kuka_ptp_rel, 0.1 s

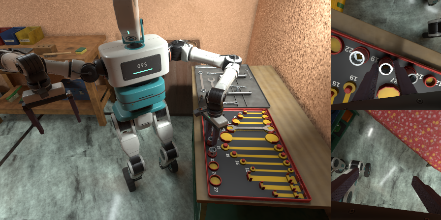R joints 19 113 5 116 -59 101 -154, 299 -411 258, 0 0 -100, 0 -100 0, 128. L joints 83 40 -85 96 -96 91 -35, 487 193 41, 0 0 -100, -100 0 0, 37. Torso joints 342. Base. Camera 1028 -267 787, -72 30 -63, 43 90 -5

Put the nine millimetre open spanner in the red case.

L: PTP_REL {A1 0.84, A2 0.18, A3 0.52, A4 0.25, A5 0.76, A6 0.99, A7 0.05}
